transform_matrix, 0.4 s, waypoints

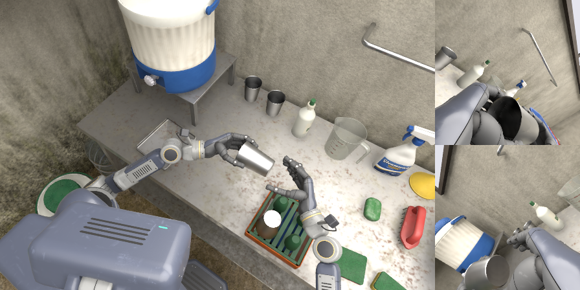R 489 -85 254, 0 100 0, 100 0 0, 95, tips 15 -8 124, 21 102 125, 4 102 125, -13 103 122, -28 102 103. L 487 25 255, 0 -100 0, -100 0 0, 63, tips 15 -9 124, 22 -86 125, 4 -87 126, -13 -80 121, -28 -82 109. Base. Camera 81 -129 1009, 44 28 -85, 56 -83 1
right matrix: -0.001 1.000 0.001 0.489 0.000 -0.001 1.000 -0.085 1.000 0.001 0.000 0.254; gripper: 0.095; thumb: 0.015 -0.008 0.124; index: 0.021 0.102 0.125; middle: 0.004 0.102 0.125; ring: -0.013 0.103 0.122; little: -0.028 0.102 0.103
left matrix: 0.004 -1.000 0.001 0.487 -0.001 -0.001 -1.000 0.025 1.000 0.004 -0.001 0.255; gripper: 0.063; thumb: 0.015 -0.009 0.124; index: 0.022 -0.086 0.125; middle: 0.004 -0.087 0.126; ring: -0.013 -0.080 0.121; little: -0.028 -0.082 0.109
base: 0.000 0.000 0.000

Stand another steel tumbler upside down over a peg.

right matrix: -0.001 1.000 0.001 0.488 0.001 -0.001 1.000 -0.085 1.000 0.001 -0.001 0.254; index: 0.021 0.103 0.125; ring: -0.012 0.102 0.121; little: -0.028 0.103 0.104
left gripper: 0.049; thumb: 0.017 -0.040 0.119; index: 0.021 -0.065 0.123; middle: 0.004 -0.076 0.124
base: 0.005 0.008 -0.069
